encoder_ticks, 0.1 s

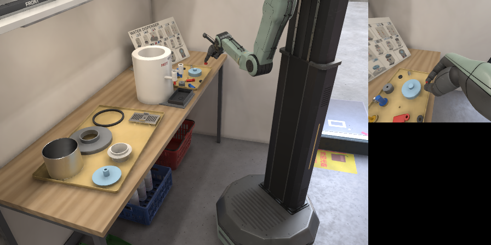R joints 97 11 88 -12 -51 63, 0 -640 926, 31 -46 -83, -83 -56 0, 0, tips 19 45 148, 22 67 151, 8 54 76, -14 51 68. Torso joints 772. Base. Camera 1014 908 1683, -40 -73 -55, -87 50 -4
3156,2168,3046,1917,1470,2767,0,19,45,148,22,67,151,8,54,76,-14,51,68,772,0,0,2048

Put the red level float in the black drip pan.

3103,2100,3150,1881,1423,2816,0,20,55,146,23,57,147,8,53,77,-13,51,68,772,0,0,2048
